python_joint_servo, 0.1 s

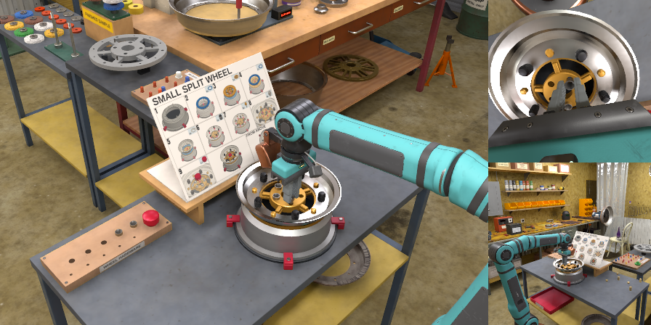R joints -20 -16 113 0 83 5, 464 143 114, 0 0 -100, -26 97 0, 18. Base. Camera -378 736 986, 70 -38 -60, -46 -89 2
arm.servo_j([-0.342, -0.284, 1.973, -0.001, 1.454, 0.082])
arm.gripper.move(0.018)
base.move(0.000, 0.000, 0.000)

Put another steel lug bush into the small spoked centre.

arm.servo_j([-0.345, -0.283, 1.986, -0.001, 1.441, 0.084])
arm.gripper.move(0.012)
